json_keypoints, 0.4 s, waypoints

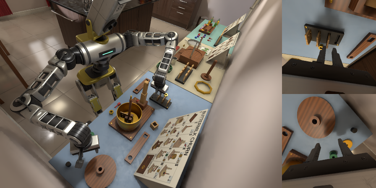R 473 -366 882, 0 0 -100, -43 -90 0, 58. L 420 207 883, -9 37 -93, -98 -20 1, 20. Base. Camera 749 -394 1581, -42 52 -74, 68 72 12
{"right": {"points": [472.9, -365.7, 1001.8, 489.7, -330.2, 881.8, 456.1, -401.0, 881.7]}, "left": {"points": [431.0, 162.6, 994.5, 400.6, 202.6, 883.7, 440.1, 210.8, 883.2]}, "base": [0.0, 0.0, 0.000]}

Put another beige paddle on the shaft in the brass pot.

{"right": {"points": [473.5, -366.5, 1002.2, 490.0, -330.4, 882.3, 456.7, -401.4, 882.0]}, "left": {"points": [436.1, 157.4, 994.7, 406.0, 197.1, 883.6, 446.4, 205.5, 883.3]}, "base": [-0.1, 0.0, 0.000]}
